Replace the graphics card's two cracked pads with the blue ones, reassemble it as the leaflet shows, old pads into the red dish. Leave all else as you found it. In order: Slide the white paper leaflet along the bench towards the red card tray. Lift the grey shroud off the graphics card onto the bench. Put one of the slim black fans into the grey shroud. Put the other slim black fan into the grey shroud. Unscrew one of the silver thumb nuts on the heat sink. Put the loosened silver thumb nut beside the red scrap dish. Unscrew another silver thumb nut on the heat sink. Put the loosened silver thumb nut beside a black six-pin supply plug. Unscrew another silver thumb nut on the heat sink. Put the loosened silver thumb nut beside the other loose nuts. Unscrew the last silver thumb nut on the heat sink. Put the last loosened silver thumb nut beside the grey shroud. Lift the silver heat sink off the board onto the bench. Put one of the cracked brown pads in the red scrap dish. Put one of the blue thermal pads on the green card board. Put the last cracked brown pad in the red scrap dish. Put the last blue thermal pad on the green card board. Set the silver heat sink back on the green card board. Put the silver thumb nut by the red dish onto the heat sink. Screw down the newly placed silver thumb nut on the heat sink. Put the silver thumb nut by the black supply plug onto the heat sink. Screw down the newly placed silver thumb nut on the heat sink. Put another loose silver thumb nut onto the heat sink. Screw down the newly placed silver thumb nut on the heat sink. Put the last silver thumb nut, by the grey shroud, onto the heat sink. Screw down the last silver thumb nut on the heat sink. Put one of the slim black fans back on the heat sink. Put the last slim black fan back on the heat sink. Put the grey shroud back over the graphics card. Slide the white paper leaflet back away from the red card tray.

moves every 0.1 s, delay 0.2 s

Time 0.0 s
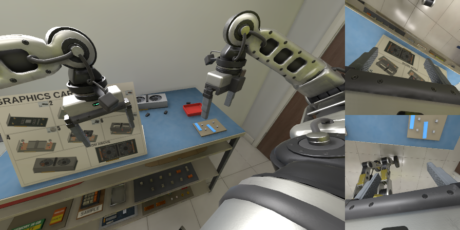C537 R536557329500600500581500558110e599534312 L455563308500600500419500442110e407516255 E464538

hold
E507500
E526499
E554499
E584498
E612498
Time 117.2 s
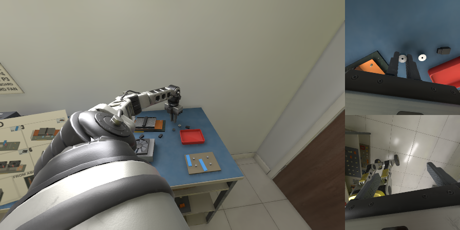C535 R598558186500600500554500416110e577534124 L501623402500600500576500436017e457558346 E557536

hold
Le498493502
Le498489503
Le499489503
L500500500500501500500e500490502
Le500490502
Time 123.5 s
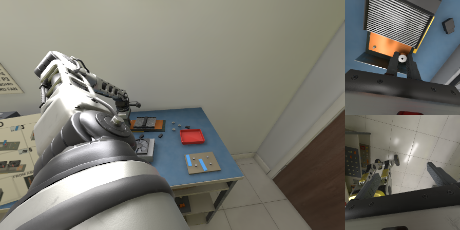C535 R598558186500600500554500416110e577534124 L430622389501600500534500406019e424523333 E557536

L499502499499442501500e502499501
L500502498499442500500
L500502498499442500500
L500502498499442500500
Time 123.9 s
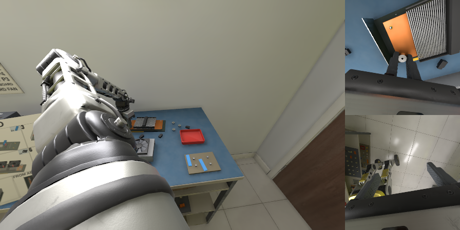C535 R598558186500600500554500416110e577534124 L430623389500600500594500466018e425522333 E557536

L500502498499442500500
L500502498499442500500
L501502498499442500500
L501502498499442500500e503499502
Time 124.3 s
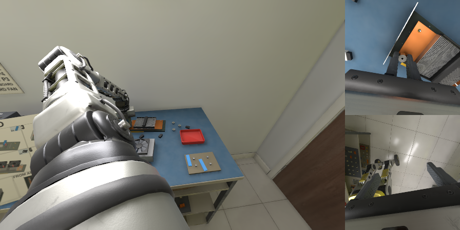C535 R598558186500600500554500416110e577534124 L430623389500600500586500551018e427520334 E557536

L501502498499442500500
L501502498499442500500
L501502499499442500500
L501503499499442500500
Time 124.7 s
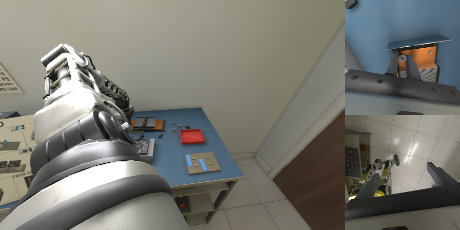C535 R598558186500600500554500416110e577534124 L430622389500600500516500599018e429519335 E557536

L501503499499442500500
L501503499499442500500e503500502
L501503500499445500500
L501503500500464500500
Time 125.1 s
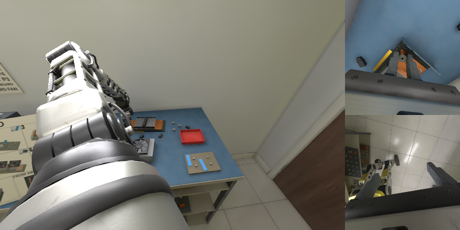C535 R598558186500600500554500416110e577534124 L430623389500600500434500576018e431518337 E557536

hold
L501503500500497499500
hold
hold
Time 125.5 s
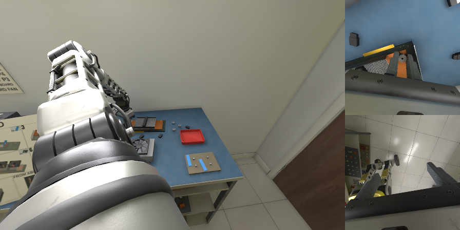C535 R598558186500600500554500416110e577534124 L430623389500600500414500551018e431517337 E557536

L500501501500500500500
hold
hold
hold
L500500500
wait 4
L500501500500525500515
L501502500500550500509
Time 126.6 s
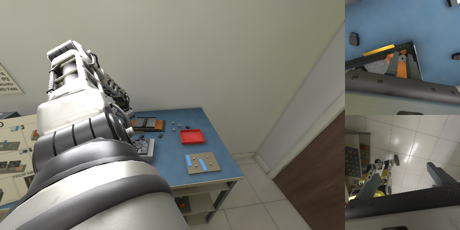C535 R598558186500600500554500416110e577534124 L430623388500600500414500551018e432517337 E557536

L501503500499557500500
L500501500500558500500
L500500500500559499500
L500500500500558499500
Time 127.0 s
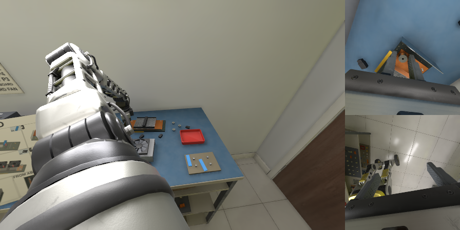C535 R598558186500600500554500416110e577534124 L430623388500600499479500598027e430519336 E557536

L500501500500558500500
L500500500500559500500
L500500500500559500500
L500500500501558500500e494504497
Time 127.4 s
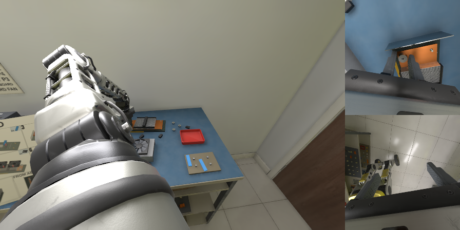C535 R598558186500600500554500416110e577534124 L430623388500600499554501584027e428520335 E557536

L500500500500558499500
L500499500500558499500
L500500500500558500500
L500500500500559500500
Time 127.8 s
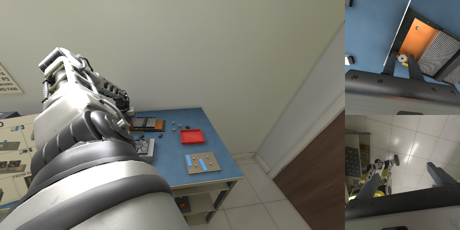C535 R598558186500600500554500416110e577534124 L430623388500600499600500510027e426521334 E557536

L500500500500559500500
L500500500500558499500
L499500500500558499500
L500500500500558500500e495505497
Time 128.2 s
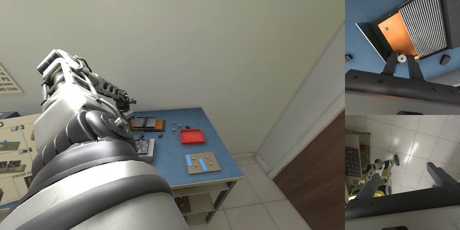C535 R598558186500600500554500416110e577534124 L430623388500600499561499421027e425522333 E557536

L500500500500559500500
L500500500500559499500
L500500500500558499500
L500500500500554500472
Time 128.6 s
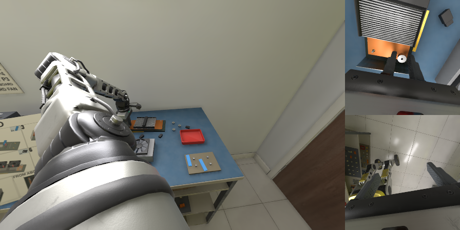C535 R598558186500600500554500416110e577534124 L430623388500600499487499401027e423524332 E557536

L500500500500534500500
hold
hold
L500500500500496500500
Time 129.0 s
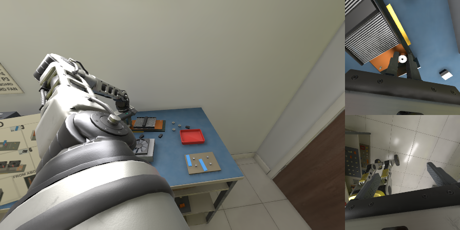C535 R598558186500600500554500416110e577534124 L430623388500600500431500428018e422524332 E557536

L500500500500475500500
L500500500500453500500
L500500500500443500500
L500500500500442501500e501499501
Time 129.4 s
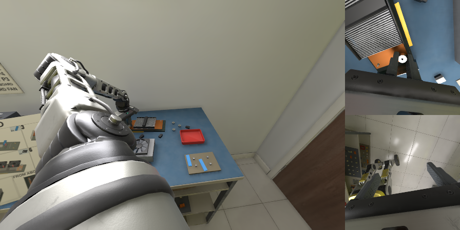C535 R598558186500600500554500416110e577534124 L430623388500600500452500412018e423524332 E557536

L500500499500442501500
L499500499500441500500
L499500499500441500500
L500500499499442500500
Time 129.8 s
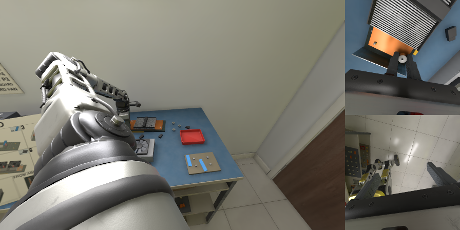C535 R598558186500600500554500416110e577534123 L430623388500600500538500408018e424524332 E557536

L500500499499442500500
L500500499499441500500
L500500499499441500500
L500500498499441500500e502498501
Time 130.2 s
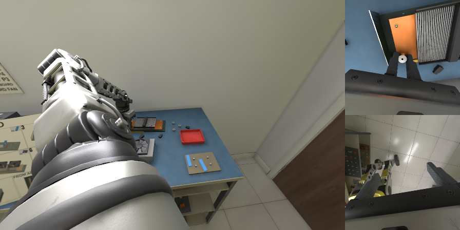C535 R598558186500600500554500416110e577534123 L430623389500600500596500472018e425522333 E557536

L500500498499442500500
L500500498499442500500
L501500499499441500500
L501500499499441500500
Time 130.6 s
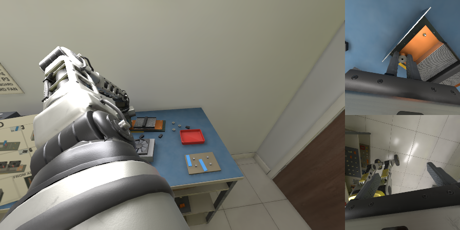C535 R598558186500600500554500416110e577534123 L430623389500600500582500558018e427521334 E557536

L501500499499442500500
L501500499499442500500e503499502
L501500499499441500500
L501500499499441500500
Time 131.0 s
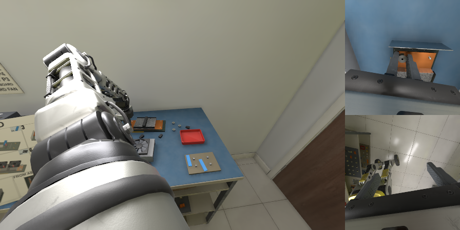C535 R598558186500600500554500416110e577534124 L430623388500600500494500600018e429519336 E557536

L501501499499442500500
L501501500499446500500
L501501500499466500500
hold
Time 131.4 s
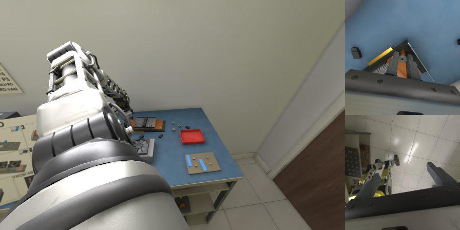C535 R598558186500600500554500416110e577534124 L430623388500600500426500567018e431518337 E557536

hold
hold
L501501500500525499514
L501501500500550499509
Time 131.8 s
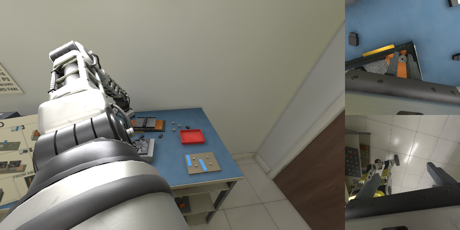C535 R598558186500600500554500416110e577534124 L430623388500600500414500551018e432518337 E557536

L500500500500558499500e492505496
L499499500500559500500
L500500500500559500500
L500500500500558500500
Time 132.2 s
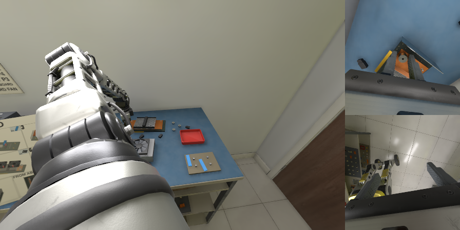C535 R598558186500600500554500416110e577534124 L430623388500600500468500595027e430518336 E557536

L500500500500558500500
L499500500500559500500
L500500500500559499500
L500500500500558500500
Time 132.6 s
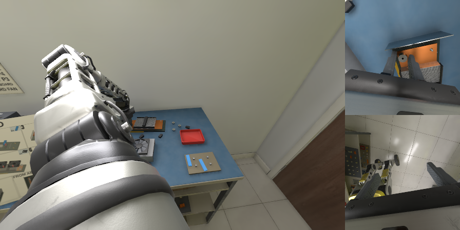C535 R598558186500600500554500416110e577534124 L430623388500600499554501584027e428520335 E557536

L500500500500558500500e494504496
L499500500500558500500
L500500501500558499500
L500500500500559499500
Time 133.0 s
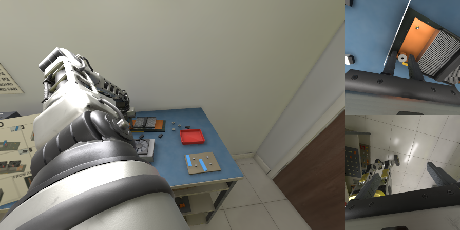C535 R598558186500600500554500416110e577534124 L430623388500600499599500510027e426521334 E557536

L500500500500559499500
L499500500500558500500
L500500500501558500500
L500500500500559499500
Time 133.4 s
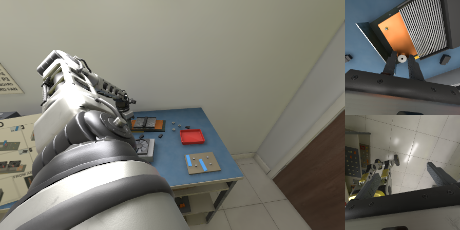C535 R598558186500600500554500416110e577534124 L430623388500600499561499421027e425523333 E557536

L500500500500559500500
L501500500500558500500e496505498
L500500500500558500500
L500500500500554499472
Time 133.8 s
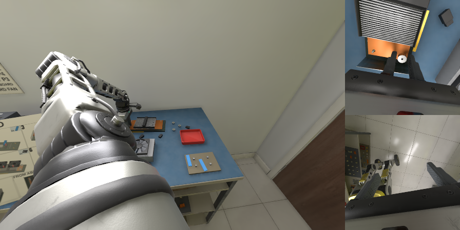C535 R598558186500600500554500416110e577534124 L430623388500600499476499403027e423524332 E557536

L499500500500534500500
hold
hold
L500500500500496500500
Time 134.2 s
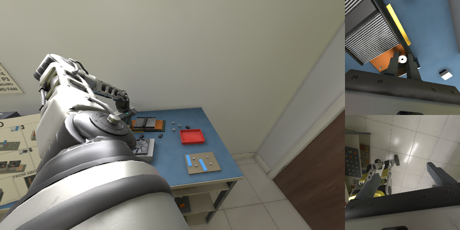C535 R598558186500600500554500416110e577534124 L430623388500600500431500428018e422525332 E557536

L500500500500475500500
L500500500500453500500
L500500500500443500500
L499500500500442500500
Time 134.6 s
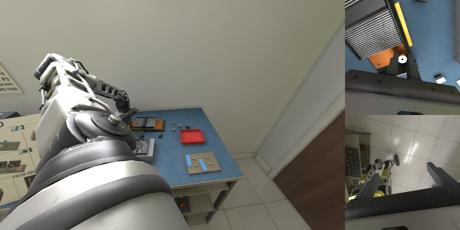C535 R598558186500600500554500416110e577534124 L430623388500600500452500412018e423524332 E557536

L499500500500442500500e501499501
L499500499499441500500
L499500499499441501500
L500500499499442501500
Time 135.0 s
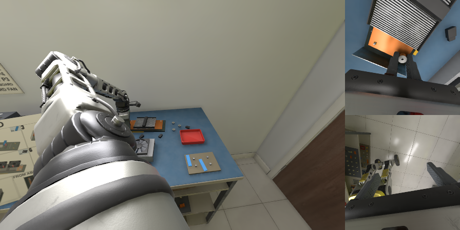C535 R598558186500600500554500416110e577534124 L430623388500600500538500408018e424523332 E557536

L500500499499442500500
L500500499500441500500
L500500499499441500500e501499500
L500500499499441500500
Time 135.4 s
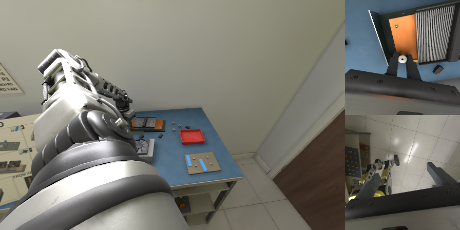C535 R598558186500600500554500416110e577534124 L430623389500600500599500484018e426522334 E557536

L500500499499441500500
L500500499499442501500
L501500499499442501500
L501500499500441500500
